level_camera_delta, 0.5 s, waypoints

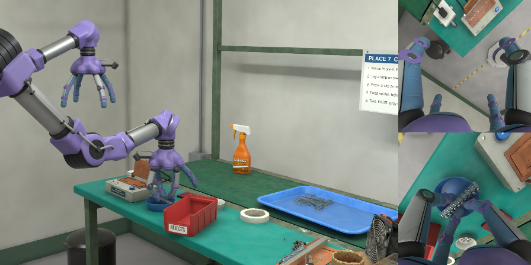R -114 574 1789, 0 100 0, 75 0 66, 161, tips 0 -41 178, 12 -1 179, 0 140 161, -13 -1 180. L -438 257 2026, 0 100 0, 66 0 -75, 195, tips 0 110 179, 110 0 179, 0 -110 179, -110 0 179. Camera 616, 0 19 98, 100 -1 0

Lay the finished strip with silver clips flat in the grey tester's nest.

R500480500500500500485t500504498i500497500m500501500r500497500
